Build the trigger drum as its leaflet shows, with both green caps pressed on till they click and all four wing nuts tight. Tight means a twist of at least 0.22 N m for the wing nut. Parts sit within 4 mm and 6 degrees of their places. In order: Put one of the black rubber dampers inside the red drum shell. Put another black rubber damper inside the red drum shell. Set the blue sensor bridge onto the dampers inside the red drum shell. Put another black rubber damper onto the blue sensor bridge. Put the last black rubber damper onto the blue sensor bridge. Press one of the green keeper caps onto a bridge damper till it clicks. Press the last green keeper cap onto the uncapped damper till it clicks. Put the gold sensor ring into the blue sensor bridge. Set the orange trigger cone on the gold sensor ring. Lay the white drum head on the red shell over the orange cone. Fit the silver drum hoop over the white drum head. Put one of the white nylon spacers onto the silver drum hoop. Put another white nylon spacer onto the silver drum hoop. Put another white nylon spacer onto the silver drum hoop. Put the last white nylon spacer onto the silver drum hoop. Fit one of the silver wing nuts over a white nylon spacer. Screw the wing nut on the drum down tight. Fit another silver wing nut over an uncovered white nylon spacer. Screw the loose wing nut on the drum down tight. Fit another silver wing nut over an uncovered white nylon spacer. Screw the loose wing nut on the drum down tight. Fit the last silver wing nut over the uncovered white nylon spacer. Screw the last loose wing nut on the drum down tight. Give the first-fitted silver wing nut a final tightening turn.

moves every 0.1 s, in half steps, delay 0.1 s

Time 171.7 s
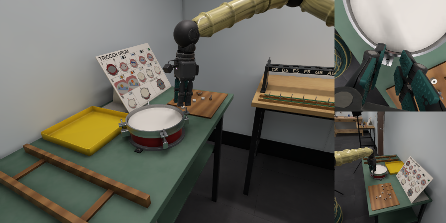C526 R510575427492600498471500596027e623487472

Re495446466
Re494432458
Re491430452
Re489432448
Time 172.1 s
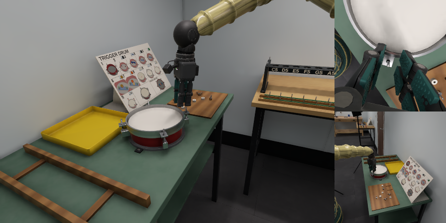C526 R510575427492600498471500596027e622478466

R502500501e488436444
Re488438441
Re484440439
Re483444435
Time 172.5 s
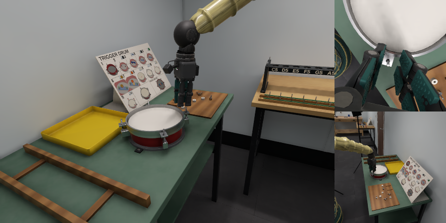C526 R510575427492600497471500596027e620464455

Re481448433
R498500499e478452433
Re478456433
R501500498e480462432
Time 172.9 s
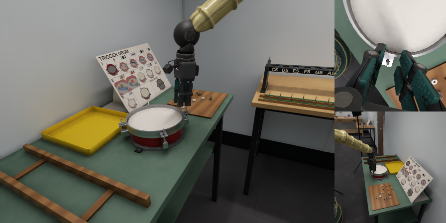C526 R510575427492600497471500596027e616452441

Re480466432
Re477468432
Re477472432
Re476476434
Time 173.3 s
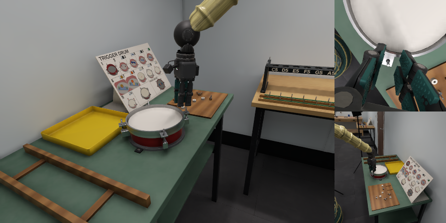C526 R510575427492600497471500596027e611444426

R500500500e476480434
Re476484436
hold
Re492498485
